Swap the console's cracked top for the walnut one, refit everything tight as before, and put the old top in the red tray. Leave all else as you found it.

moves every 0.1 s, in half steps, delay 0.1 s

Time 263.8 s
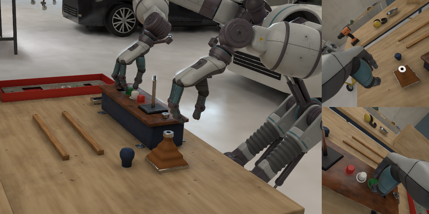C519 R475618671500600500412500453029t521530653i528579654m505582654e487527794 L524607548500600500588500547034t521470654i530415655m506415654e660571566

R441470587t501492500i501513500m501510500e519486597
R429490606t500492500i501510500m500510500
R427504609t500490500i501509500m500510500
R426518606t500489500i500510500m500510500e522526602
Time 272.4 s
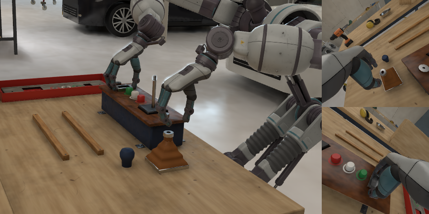C519 R470625682500600500411500454065t522514653i530600655m506600655e487531804 L516617569500600500588500547047t521476654i530408655m505408654e654561564

R497472503t499492500i500508500m500508500
R491448510t500495500i500505500
R470436538t500499500m500502500
R446438567e528478575
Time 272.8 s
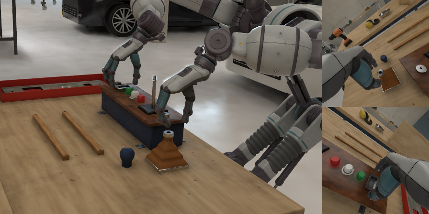C519 R468618684500600500411500454080t521507653i530608655m505608655e489528810 L516618570500600500588500547048t521476654i530408655m505408654e654562564

R428452586e532488589 L500498503
R422468594e530502588
R420480595e529514584
R420488595e529518578
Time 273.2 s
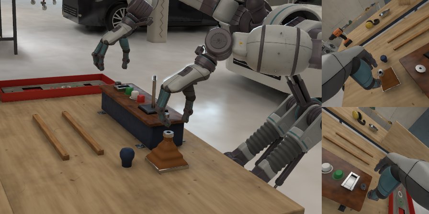C519 R452608703500600499411500454079t521508653i530608655m505608655e496527829 L516617570500600500588500547048t521476654i530408655m505408654e654562564

R419490594e527522568
R420492595e527522563
R420498595e524534560
R424498591501498501500e518548554
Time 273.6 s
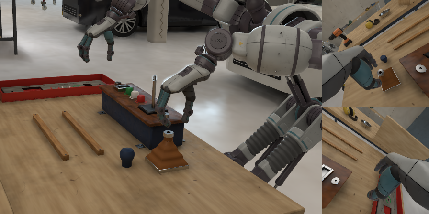C519 R435606724500600499411500454079t521508653i530608655m505608655e502533844 L516617570500600500588500547048t521476654i530408655m505408654e654562564

R439502575
R455500551500500500500
R478500524
hold
